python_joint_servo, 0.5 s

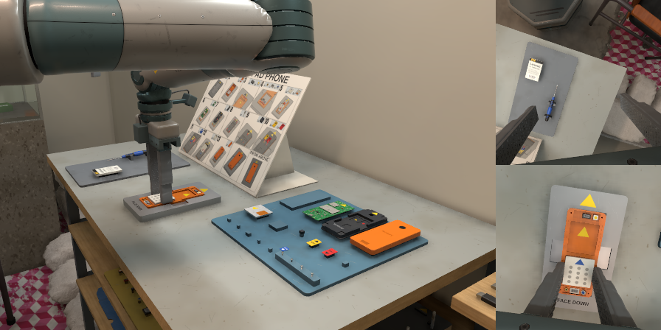R joints 91 46 -107 125 -99 77 -73, 483 -214 33, 0 0 -100, -45 -89 0, 43. L joints 110 34 -98 97 107 -91 63, 612 167 259, 0 0 -100, 0 100 0, 128. Torso joints 715. Base. Camera -183 -811 402, 82 47 -33, 50 -87 0
right.servo_j([1.591, 0.810, -1.866, 2.186, -1.729, 1.337, -1.279])
right.gripper.move(0.043)
left.servo_j([1.916, 0.590, -1.706, 1.696, 1.859, -1.594, 1.091])
left.gripper.move(0.128)
torso.move(0.715)
base.move(0.000, 0.000, 0.000)

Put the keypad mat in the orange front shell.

right.servo_j([1.590, 0.807, -1.864, 2.185, -1.728, 1.337, -1.268])
right.gripper.move(0.058)
